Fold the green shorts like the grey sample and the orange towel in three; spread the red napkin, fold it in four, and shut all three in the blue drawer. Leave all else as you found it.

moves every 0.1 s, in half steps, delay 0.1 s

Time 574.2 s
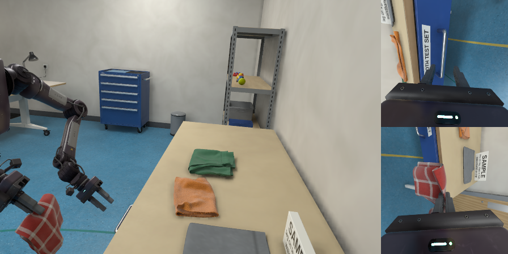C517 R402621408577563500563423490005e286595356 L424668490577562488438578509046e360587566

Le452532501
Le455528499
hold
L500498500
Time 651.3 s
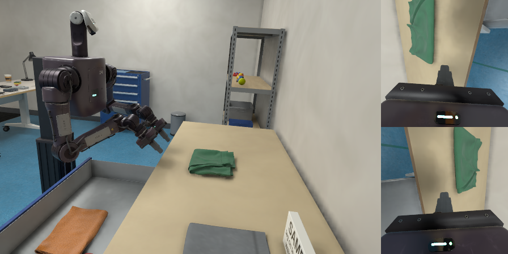C517 R471635566571570504570430490000e370618514 L478635609569571487430571510000e369602672

hold
hold
hold
hold
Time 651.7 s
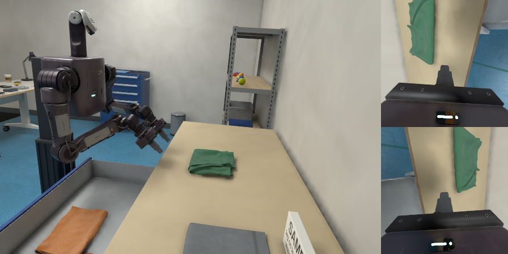C517 R471635565571570504570430490000e370618514 L477635608569571487430571510000e369602672

hold
hold
hold
R498498501e528496469
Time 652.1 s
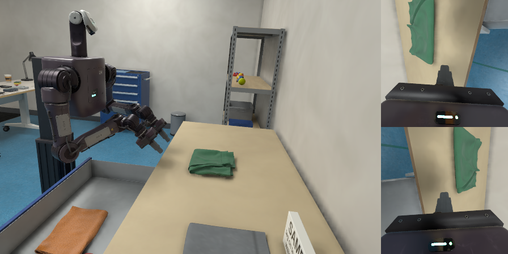C517 R471635565571570504570430490000e370618515 L478635608569571487430571510000e369602672

R498498501e559490435
Re569482424
Re566474431
Re560470437
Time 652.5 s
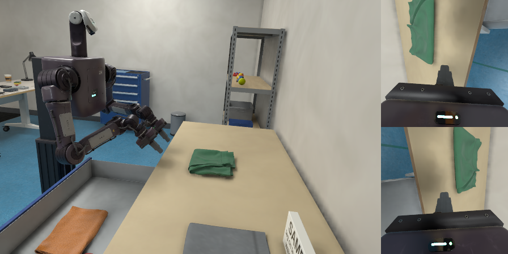C517 R471635565571570504570429490000e380616504 L478635608569571487430571510000e369602672

Re553468444
Re543468451
Re533470457
Re526472461
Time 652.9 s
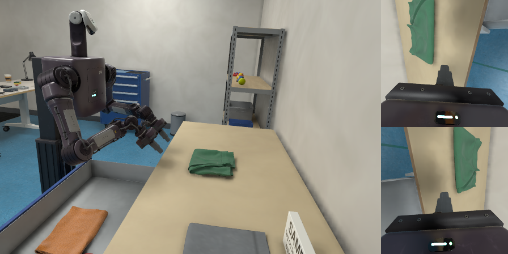C517 R471635565571570504570429490000e393609491 L478635608569571487430571510000e369602672

Re520474467
Re515478470
Re511480475
Re508482479
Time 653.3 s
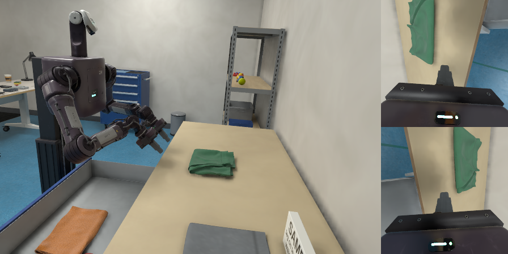C517 R471635565571570504570429490000e400602483 L478635608569571487430571510000e369602672

Re506484483
Re508486486
Re507488489
R497500499e507488491
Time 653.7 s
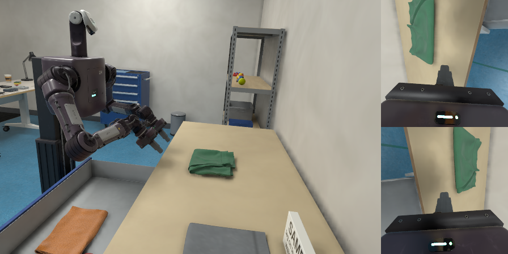C517 R471635565571570504570429490000e403597478 L478635608569571487430571510000e369602672

R500498500e507492496 L502498499
R523498500500500504500e484524516 L523498496500500504500
R552498497502500511500e463554540 L550498494501500509500
R562502496503500512500e464558558 L564498490500502512500
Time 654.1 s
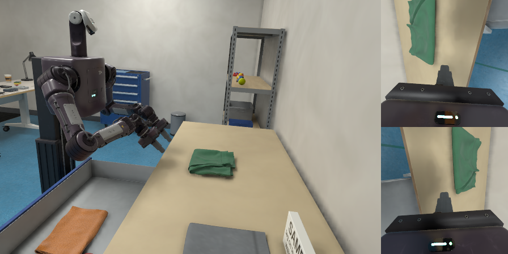C517 R475635566570572504572431490000e404597479 L481635608568572487428569510000e370605669

R566500494502500511500 L567498491501502513500
R567498495502500511500 L564498490503502512500
R567498495502500511500 L562498491502502511500
R566498498502500511500 L565498492500500512500
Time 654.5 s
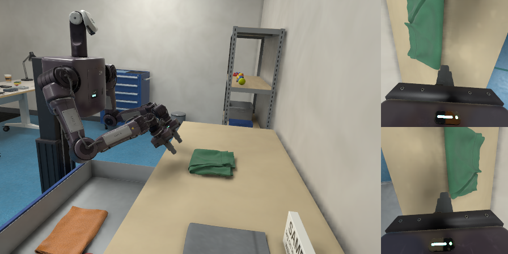C517 R491635565562578505578438488000e399607492 L497635606560579487422562512000e384616647

R566498498502500511500 L567500491500500512500
R571502495503500512500 L569502492501502513500
R574504496504500514500 L572506492502502515500
R576510499503500517500 L576510490500500516500
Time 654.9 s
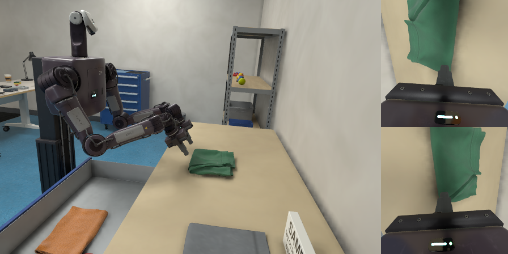C517 R507636564554584507584447488000e405607507 L513636604552584486416553513000e402616633

R576514499503500517500 L574514491500500516500
R566518498502500515500 L565518492500500516500
R555522495502500515500 L554522494500502516500
R544534495503500512500 L541534495501502513500
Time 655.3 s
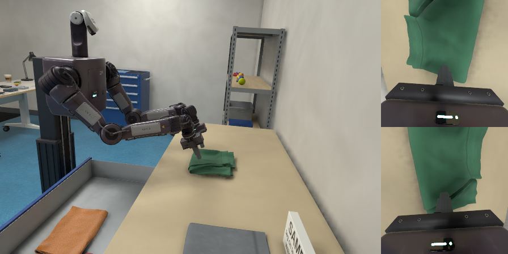C517 R523641564542590509590459487000e418596518 L529640602540591486410542513000e421607628

R530542496502500508500 L529544494502500511500
R513530495500502504500 L513532499501498506500
R501508495
hold
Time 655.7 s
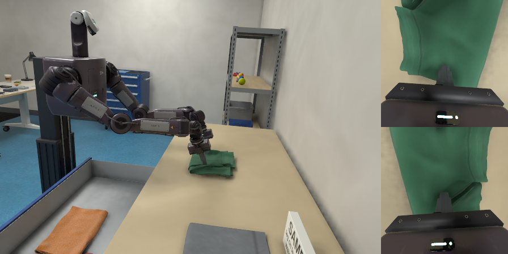C517 R529648564536593510593465486000e427586524 L535648602533593487407535514000e431600628

hold
hold
hold
hold
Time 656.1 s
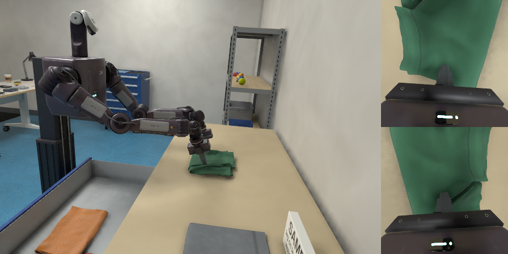C517 R529648564537593509593465486000e427585524 L535648602534593487407535513000e431600628

R495496496
hold
hold
hold
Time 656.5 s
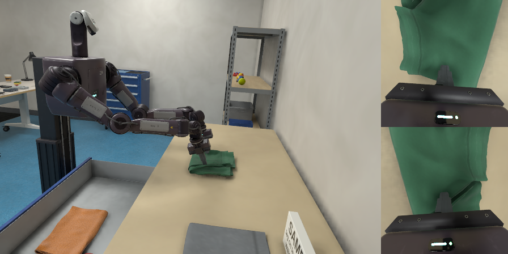C517 R529648563537592509592465486000e427586524 L535648602534593487407535513000e431600628

L499500498
R497500499
hold
R497500499 L497500499
hold
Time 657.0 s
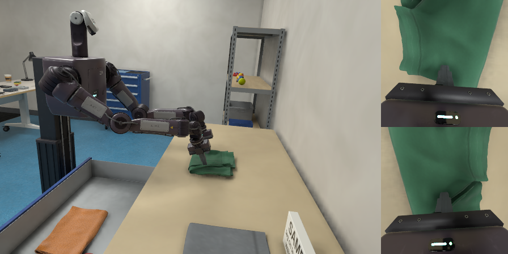C517 R529648563537593509593465486000e427585524 L535648602534593487407535514000e431600628

R496500498 L498500497
R496500498
R496500498 L499500498
R497500499
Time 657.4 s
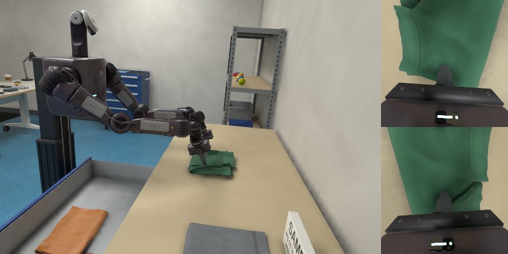C517 R529649564537593509592465486000e427585524 L535649602534593487407535514000e431600629

hold
R496500498 L496500498
R496502498
R497502499 L497500499
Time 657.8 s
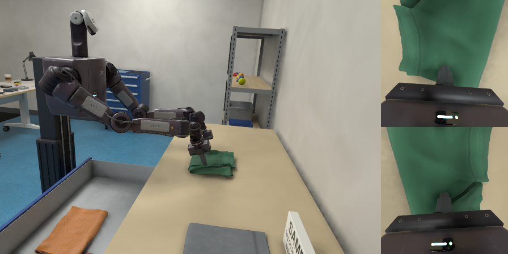C517 R530649564537593509592465486000e427585525 L535649602534593487407535514000e431600629

L499500498
hold
R496498498
hold
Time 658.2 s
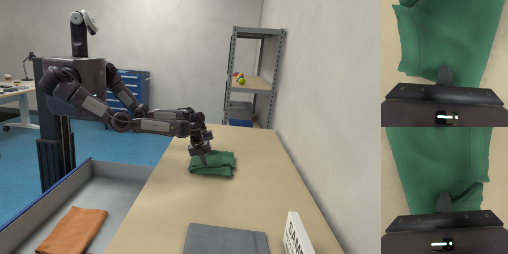C517 R530650564537593509592465486000e428584525 L535650602534593487407535514000e431600629

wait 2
R496500498 L497500499
hold
R497500499
L499498498
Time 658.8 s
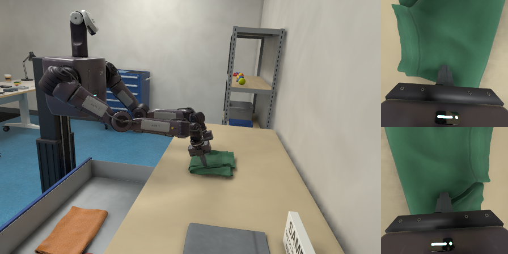C517 R530650564537593509592465486000e428584525 L535650602534593487407535513000e431600629

L499500498
R496500498
R496502498
hold
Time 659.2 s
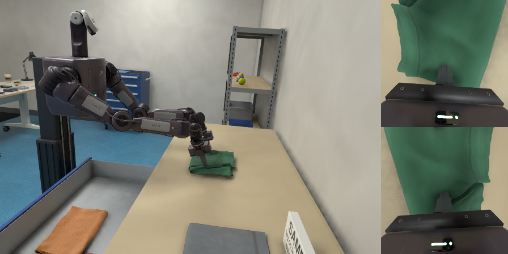C517 R530651564537593509593465486000e428583526 L536650602534593487407535513000e431600629

R496498498 L498500497
R496500498
L497498499
R496500498 L497498499
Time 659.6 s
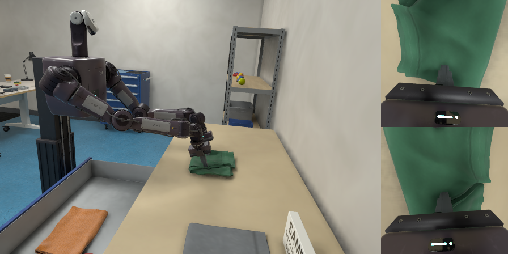C517 R530651564537593509592465486000e428583526 L536651601534593487407535513000e432599629

R496500498 L497500499
R496500498
R496500498 L499500498
R496500498
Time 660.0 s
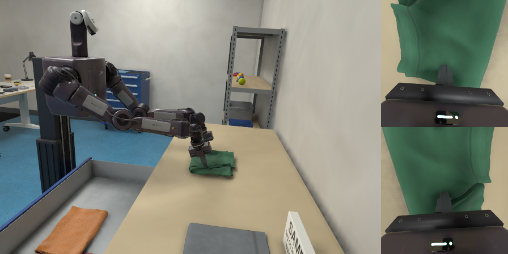C517 R531652564537593509592465486000e428582526 L536651601534593487407535513000e432599629

R496502498
L497500499
hold
hold
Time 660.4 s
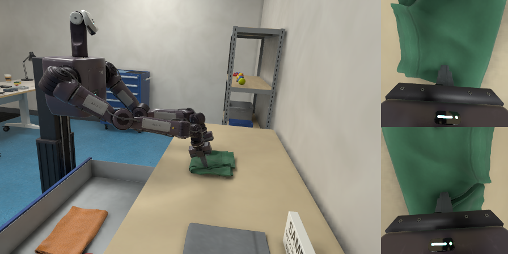C517 R531652564537592509592465486000e429582526 L536651601534593487407535513000e432599629

L499500498
R496502498
hold
L499500498
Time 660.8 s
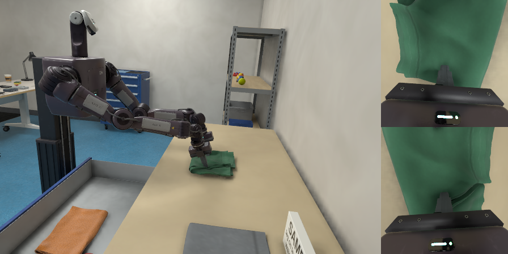C517 R531652564537592509592465486000e429582527 L536651601534593487407535514000e432599629

hold
R496502498
L497500499
hold
R497504499 L499502498
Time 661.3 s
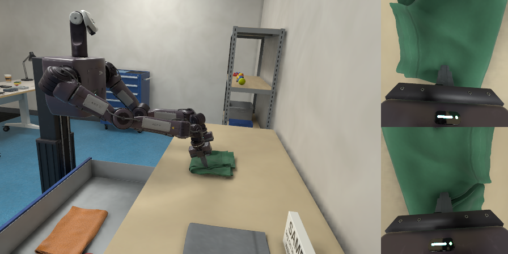C517 R531652564537593509592465486000e429581527 L536652601534593487407535514000e432599629

hold
R495502499
hold
R496504498
